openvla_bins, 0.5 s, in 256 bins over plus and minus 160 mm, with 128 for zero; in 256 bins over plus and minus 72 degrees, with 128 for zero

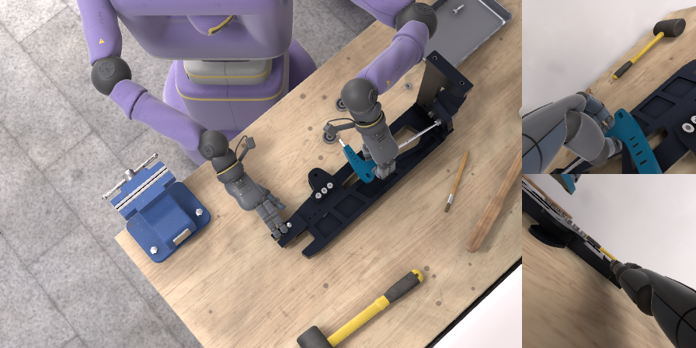R 8 90 1762, 31 62 72, 47 56 -68, 26, tips 51 88 63, 26 130 85, 7 130 85. L 249 -24 1662, 1 30 95, -64 -73 24, 11, tips 17 -25 105, 26 -51 106, 7 -51 106. Camera 1672, -8 -34 -94

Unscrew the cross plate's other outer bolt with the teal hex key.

128 128 128 128 128 128 35 128 128 128 128 128 128 128 128 128 131 131 124 77 157 112 0 128 128 128 128 128 128 128 128 128
